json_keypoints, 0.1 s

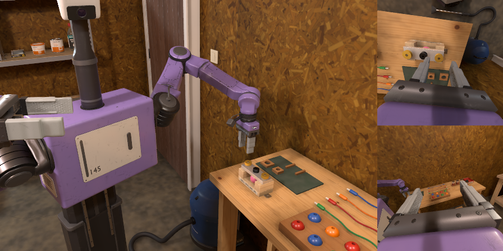R 368 -203 571, 52 85 -7, 86 -52 4, 94. L 226 543 160, 0 0 -100, -93 37 0, 50. Base. Camera 841 -365 757, -66 63 -42, 70 72 -2
{"right": {"points": [306.2, -305.7, 579.4, 319.6, -174.0, 568.5, 417.1, -232.9, 573.6]}, "left": {"points": [225.6, 542.6, 280.1, 193.4, 555.5, 160.0, 258.6, 529.7, 160.2]}, "base": [0.0, 0.0, 0.000]}

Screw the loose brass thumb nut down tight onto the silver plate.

{"right": {"points": [305.9, -306.0, 579.5, 319.4, -174.3, 568.5, 416.9, -233.2, 573.7]}, "left": {"points": [214.8, 521.3, 313.0, 181.5, 534.5, 193.2, 246.7, 508.8, 192.8]}}
